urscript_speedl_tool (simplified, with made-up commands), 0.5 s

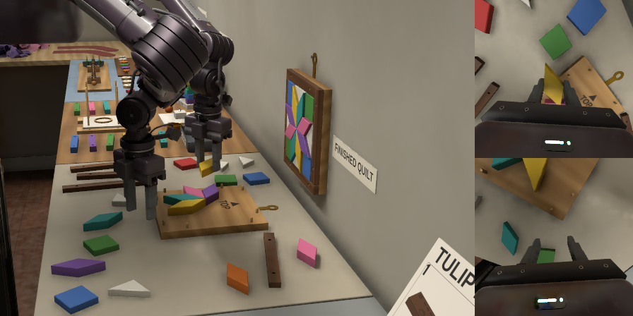R -193 528 1230, 0 100 0, 72 0 -69, 54. L -67 527 1509, 1 100 0, 82 0 -57, 37. Base. Camera 600, 0 32 95, 100 -1 0

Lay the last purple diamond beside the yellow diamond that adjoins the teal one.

right: speedl(in_tool([-0.212, 0.026, 0.001, 0.00, 0.00, 0.26]), a=5)
right: rq_move(129)
left: speedl(in_tool([-0.056, 0.099, 0.000, 0.00, 0.00, 0.66]), a=5)
left: rq_move(182)
set_base([0.000, 0.000, 0.000])
